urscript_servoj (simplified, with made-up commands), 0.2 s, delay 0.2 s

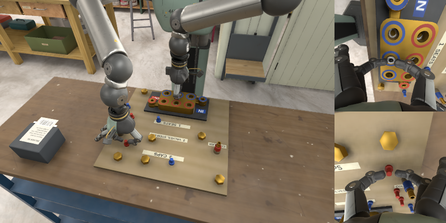R joints 102 9 -128 68 -62 23 -118, 635 -122 26, -1 -3 -100, -2 -100 3, 19, tips 0 -19 129, 23 102 129, 0 17 131, -23 102 129. L joints 104 13 -110 123 -68 3 19, 364 21 59, -2 0 -100, 100 1 -2, 13, tips 0 18 129, 23 -93 137, 0 -13 131, -23 -93 137. Torso joints 744. Base. Camera 1013 140 618, -68 -18 -71, -24 97 -2
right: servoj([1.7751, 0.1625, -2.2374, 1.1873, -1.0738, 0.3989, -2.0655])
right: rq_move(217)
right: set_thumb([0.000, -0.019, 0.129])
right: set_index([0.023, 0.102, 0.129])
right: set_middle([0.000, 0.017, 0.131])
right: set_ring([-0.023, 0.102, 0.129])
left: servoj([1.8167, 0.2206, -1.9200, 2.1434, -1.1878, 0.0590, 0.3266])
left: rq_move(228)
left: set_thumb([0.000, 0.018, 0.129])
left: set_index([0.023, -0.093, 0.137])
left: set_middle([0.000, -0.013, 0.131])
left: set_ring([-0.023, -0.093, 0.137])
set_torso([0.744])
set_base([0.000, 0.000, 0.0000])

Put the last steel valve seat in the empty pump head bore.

right: rq_move(241)
right: set_thumb([0.000, -0.014, 0.129])
right: set_middle([0.000, 0.010, 0.131])
right: set_ring([-0.023, 0.103, 0.129])
left: rq_move(211)
left: set_thumb([0.000, 0.023, 0.129])
left: set_index([0.023, -0.098, 0.133])
left: set_middle([0.000, -0.020, 0.131])
left: set_ring([-0.023, -0.098, 0.133])
